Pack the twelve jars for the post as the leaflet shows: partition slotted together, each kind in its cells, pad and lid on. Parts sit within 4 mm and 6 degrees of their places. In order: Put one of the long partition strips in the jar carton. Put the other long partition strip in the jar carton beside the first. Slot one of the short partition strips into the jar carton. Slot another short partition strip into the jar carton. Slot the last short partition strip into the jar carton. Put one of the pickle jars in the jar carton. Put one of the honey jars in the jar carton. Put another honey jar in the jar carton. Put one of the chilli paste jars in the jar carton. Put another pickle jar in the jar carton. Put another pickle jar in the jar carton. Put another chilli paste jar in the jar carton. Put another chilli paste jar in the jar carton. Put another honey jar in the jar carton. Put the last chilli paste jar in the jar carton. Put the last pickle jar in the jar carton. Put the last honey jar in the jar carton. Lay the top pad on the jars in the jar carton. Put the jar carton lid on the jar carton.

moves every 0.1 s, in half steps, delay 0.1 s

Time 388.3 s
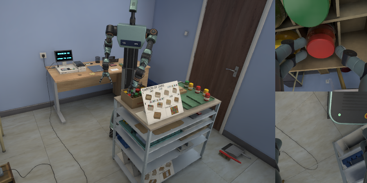C527 R421739767501600500600499505126t500425646i512574647m488574647e419634832 L499697626469595490533500406049t500533645i512467646m488467647e532632710

L502442502m500498500
L502454502
L502474502i500499500
hold
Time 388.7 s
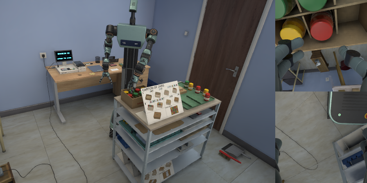C527 R421739767501600500600499505126t500425646i512574647m488574647e419634832 L499686626470595489533500406056t500537645i512464646m488464646e531632710

hold
B500501500
B496506498
B489515494
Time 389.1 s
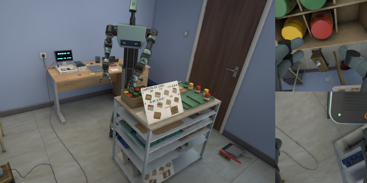C527 R421739767501600500600499504126t500425646i512574647m488574647e420634832 L499686626470595490533500405057t500537645i512464646m488464646e532632711

L506496504 B481525491
B475535488
B469543485
B466548483
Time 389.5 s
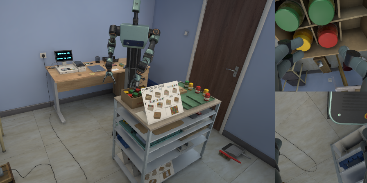C527 R435739780501600500600499501126t500425646i512574647m488574647e436634845 L509686636469595491529500404057t500538645i512464646m488464646e544633719

L502498500 B464551481
B465549481
B465548482
B469544484
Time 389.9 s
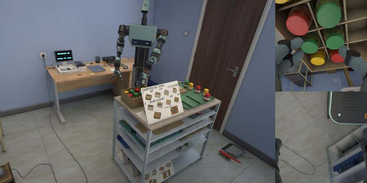C527 R458739797501600500600499495126t500425646i512574647m488574647e462634862 L523686650469595493524500403057t500538645i512464646m488464646e563632730

B474537487
B479529490
B486519493
B494509496
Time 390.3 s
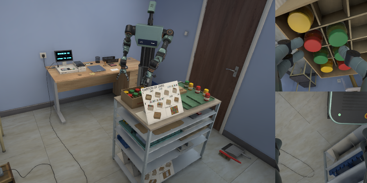C527 R473738808500600499600500492126t500425646i512574647m488574647e478634872 L533685658468595493520500402057t500538645i512464646m488464646e575632737

hold
hold
hold
hold
